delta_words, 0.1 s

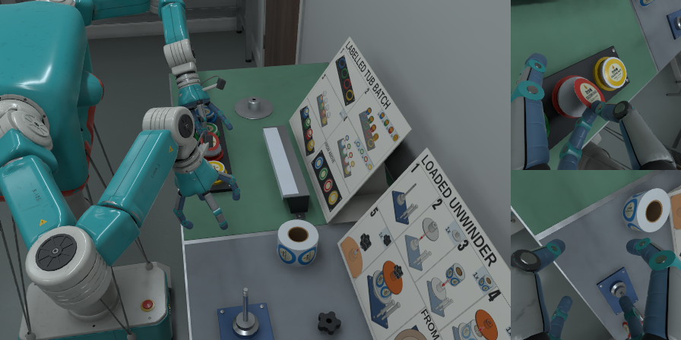R -75 726 712, 31 95 -1, 45 -15 -88, 93, tips 0 -53 123, 53 0 123, 0 53 123, -53 0 123. L -123 801 1063, 30 74 -61, 40 -67 -62, 0, tips 0 2 121, 75 0 122, 0 -5 122, -75 0 121. Base. Camera 883, 1 66 75, 100 -2 0

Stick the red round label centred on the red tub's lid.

R right 0 open 1t500500500i500500500m500500500r500500500 L down 2 tipnear 1 cw 1 tipright 2 open 1t500470471i500500500m500539449r500500500 B500500500
